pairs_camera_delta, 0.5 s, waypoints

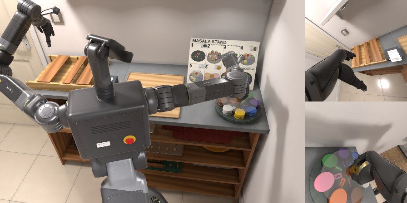R 489 -35 1440, 5 75 66, 58 52 -63, 23, tips 15 28 124, 24 66 125, 6 66 125, -10 43 56, -22 42 51. L -510 -313 1282, 5 75 66, 18 65 -74, 96, tips 15 12 123, 21 -106 124, 4 -106 125, -13 -107 122, -28 -104 102. Base. Camera 1053, -5 -75 -66

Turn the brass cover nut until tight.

R: position x=+1 y=+0 z=+0 rotation rx=-0.1 ry=-2.1 rz=-2.0 grip=+2 thumb thumb_x=+0 thumb_y=-1 thumb_z=+0 index index_x=+0 index_y=+1 index_z=+0 middle middle_x=+0 middle_y=+1 middle_z=+0 ring ring_x=+0 ring_y=+0 ring_z=+0 little little_x=+1 little_y=+0 little_z=+0 | L: position x=+0 y=+0 z=+0 | base forward=+0 left=+0 turn_left=+0.0
